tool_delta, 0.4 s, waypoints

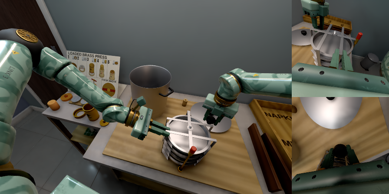R 295 436 317, 0 100 -1, 81 -1 -59, 35. L 76 389 230, 92 34 -20, -21 0 -98, 9. Base. Camera 1409, 0 68 73, 100 0 0

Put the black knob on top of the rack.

R481492410500499500490 L500500499501500500491 B500500500
